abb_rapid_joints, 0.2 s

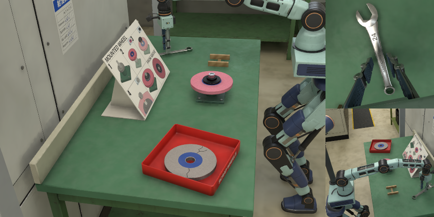R joints 4 71 -5 27 4 82 -34, 728 -70 39, 0 0 -100, 46 -89 0, 40. Torso joints 298. Base. Camera 290 1868 935, 20 -82 -54, -98 -21 -5
MoveAbsJ [4.5,71.1,-4.9,27.4,4.4,81.8,-34.1], vmax, fine, tool0;
g_MoveTo 39.5;
Set_torso [297.7];
Set_base [0.0,0.0,0.0];

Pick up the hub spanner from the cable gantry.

MoveAbsJ [4.4,74.5,-4.7,23.3,4.4,82.3,-33.7], vmax, fine, tool0;
Set_base [-0.1,0.2,0.0];
